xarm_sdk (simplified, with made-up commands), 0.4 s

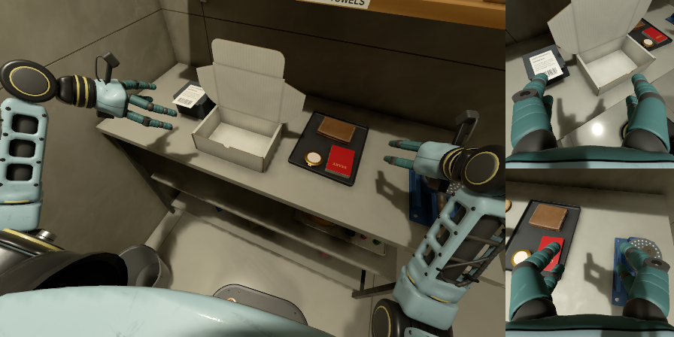R 515 -254 139, 73 0 -68, 0 -100 0, 80, tips 19 -48 131, 19 48 131, -19 48 131, -19 -48 131. L 472 369 180, 65 -50 -57, -61 -79 0, 112, tips 19 66 131, 19 -66 131, -19 -66 131, -19 66 131. Base. Head 16 54. Camera 122 23 505, 56 16 -81, 27 -96 0
right.set_servo_cartesian([514.5, -254.4, 138.8, -180.0, -46.9, -0.1])
right.set_gripper_position(610)
right.move_thumb(18.6, -48.1, 131.2)
right.move_index(18.6, 48.2, 131.2)
right.move_middle(-18.6, 48.2, 131.2)
right.move_ring(-18.6, -48.1, 131.2)
left.set_servo_cartesian([472.2, 369.0, 179.8, -179.6, -55.1, -38.3])
left.set_gripper_position(850)
left.move_thumb(18.6, 66.1, 131.0)
left.move_index(18.6, -66.2, 131.0)
left.move_middle(-18.6, -66.2, 131.0)
left.move_ring(-18.6, 66.1, 131.0)
base.move(0.0, 0.0, 0.0)
head.move(15.9, 54.0)

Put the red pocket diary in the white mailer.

right.set_servo_cartesian([515.1, -254.8, 138.3, -179.9, -46.9, -0.2])
right.set_gripper_position(613)
right.move_thumb(18.6, -48.4, 131.1)
right.move_index(18.6, 48.4, 131.3)
right.move_middle(-18.6, 48.4, 131.3)
right.move_ring(-18.6, -48.5, 131.3)
left.set_servo_cartesian([472.8, 368.6, 179.6, -179.6, -55.0, -38.3])
base.move(20.5, 78.5, -3.3)
